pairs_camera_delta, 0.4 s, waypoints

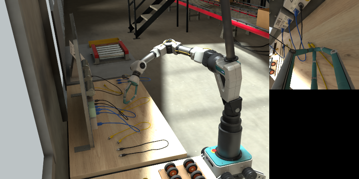R -66 89 2021, -36 89 -27, 41 41 82, 0, tips 0 -6 199, 6 2 200, -4 3 200. Base. Camera 986, -7 -90 -43

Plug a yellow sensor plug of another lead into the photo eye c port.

position x=-13 y=+28 z=-11 rotation rx=+0.3 ry=+0.0 rz=-0.2 grip=+1 thumb thumb_x=+0 thumb_y=+3 thumb_z=-1 index index_x=-5 index_y=-2 index_z=-2 middle middle_x=+4 middle_y=-2 middle_z=-2 | base forward=+0 left=+0 turn_left=+0.0
